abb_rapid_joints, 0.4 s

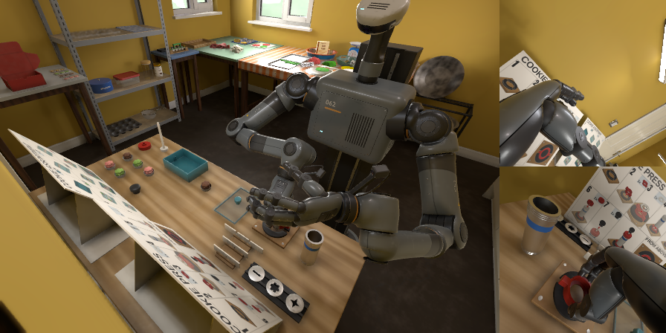R joints 37 41 -60 134 18 -95 75, 450 -18 49, -2 2 -100, 99 10 -2, 47, tips 17 13 124, 26 77 125, 6 76 125, -14 42 57. L joints 25 34 -12 103 -86 27 -129, 592 35 333, 7 -98 17, -100 -7 -1, 96, tips 17 13 122, 29 -106 123, 6 -107 125, -18 -107 121. Torso joints 573. Base. Camera 893 229 647, -60 -51 -62, -66 75 2
T_ROB_R: MoveAbsJ [36.7,40.7,-60.5,133.7,18.4,-95.0,75.1], vmax, fine, tool0;
T_ROB_R: g_MoveTo 46.7;
T_ROB_R: Set_thumb [16.6,13.4,123.6];
T_ROB_R: Set_index [26.2,76.7,124.9];
T_ROB_R: Set_middle [5.6,76.5,124.6];
T_ROB_R: Set_ring [-13.5,42.4,56.5];
T_ROB_L: MoveAbsJ [25.0,34.0,-12.4,103.2,-86.2,27.2,-129.4], vmax, fine, tool0;
T_ROB_L: g_MoveTo 96.0;
T_ROB_L: Set_thumb [16.8,12.6,122.0];
T_ROB_L: Set_index [29.1,-106.0,123.5];
T_ROB_L: Set_middle [5.6,-106.9,124.6];
T_ROB_L: Set_ring [-18.0,-107.0,121.0];
Set_torso [572.7];
Set_base [0.0,0.0,0.0];

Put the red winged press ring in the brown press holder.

T_ROB_R: MoveAbsJ [36.2,41.2,-59.1,133.0,19.5,-93.8,74.9], vmax, fine, tool0;
T_ROB_R: g_MoveTo 31.9;
T_ROB_R: Set_thumb [17.7,32.6,120.6];
T_ROB_R: Set_index [25.4,66.8,123.5];
T_ROB_R: Set_middle [5.6,66.6,122.6];
T_ROB_R: Set_ring [-13.3,41.6,57.0];
